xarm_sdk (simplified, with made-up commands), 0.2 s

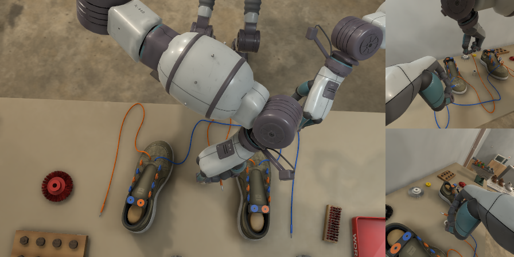R 857 40 163, 17 7 -98, 30 -95 -1, 0, tips 25 47 133, 28 66 136, 9 55 79. L 670 192 148, 17 -44 -88, -99 -9 -14, 0, tips 24 -48 133, 28 -66 136, 8 -56 79. Base. Camera 980 5 1023, -27 -6 -96, -16 99 -1
right.set_servo_cartesian([856.6, 39.8, 163.5, -179.4, -10.6, 17.5])
right.set_gripper_position(0)
right.move_thumb(24.6, 47.3, 133.1)
right.move_index(28.4, 66.0, 135.5)
right.move_middle(8.6, 55.4, 79.0)
left.set_servo_cartesian([669.9, 192.2, 148.0, -170.7, -26.9, -88.8])
left.set_gripper_position(0)
left.move_thumb(24.0, -47.9, 133.2)
left.move_index(27.5, -66.4, 135.7)
left.move_middle(8.5, -55.5, 78.6)
base.move(0.0, 0.0, 0.0)

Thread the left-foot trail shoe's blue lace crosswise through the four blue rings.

right.set_servo_cartesian([890.0, 46.8, 126.3, -178.9, -10.1, 13.9])
right.move_thumb(26.0, 56.1, 128.9)
right.move_index(29.7, 57.0, 130.2)
right.move_middle(8.6, 55.4, 79.5)
left.set_servo_cartesian([669.7, 191.7, 148.2, -170.7, -27.0, -88.8])
left.move_thumb(25.0, -51.6, 131.2)
left.move_index(28.5, -61.4, 133.7)
left.move_middle(8.5, -55.6, 78.6)
base.move(-0.1, 0.1, 0.0)
